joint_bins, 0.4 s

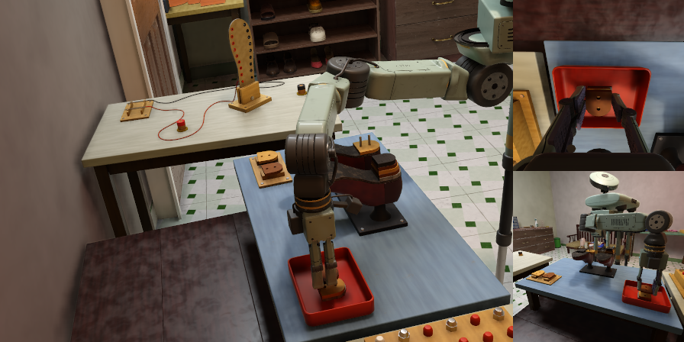R joints -22 103 -94 66 -76 91 -112, 588 522 64, 0 0 -100, 33 -94 0, 43. Torso joints 517. Base. Camera 474 1364 757, 21 -85 -48, -98 -16 -13

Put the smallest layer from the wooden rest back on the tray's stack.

131 124 126 137 125 123 134 70 128 128 128 128
